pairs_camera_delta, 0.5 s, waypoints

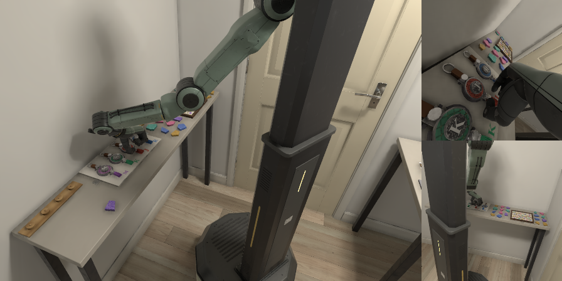R -335 38 1203, 16 78 60, 38 -61 69, 10, tips 23 36 129, 23 77 131, 8 52 89, -13 48 79. Base. Camera 787, 3 -80 -60

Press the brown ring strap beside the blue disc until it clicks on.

position x=-4 y=-35 z=+5 rotation rx=+2.1 ry=-15.5 rz=-9.4 grip=+1 thumb thumb_x=+0 thumb_y=+0 thumb_z=+0 index index_x=+0 index_y=-1 index_z=+0 middle middle_x=+0 middle_y=+0 middle_z=+0 ring ring_x=+0 ring_y=+0 ring_z=+0 | base forward=+0 left=+0 turn_left=+0.0
